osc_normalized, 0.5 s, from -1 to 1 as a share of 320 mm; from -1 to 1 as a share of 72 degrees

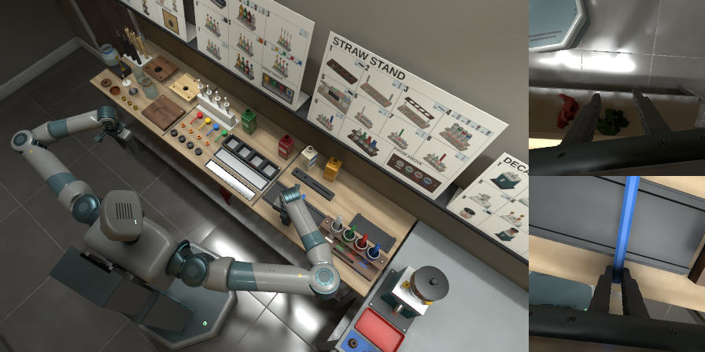R 457 -404 24, -3 0 -100, -9 -100 0, 16. L 422 426 85, 0 0 -100, 0 100 0, 55. Base. Camera -37 -578 1488, 40 22 -89, 46 -89 -2

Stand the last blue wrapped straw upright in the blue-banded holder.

[-0.115, -0.071, 0.257, 0.245, -0.014, -0.250, 1.00, 0.000, 0.001, -0.001, 0.000, 0.000, 0.000, 0.14, 0.000, 0.000, 0.000]
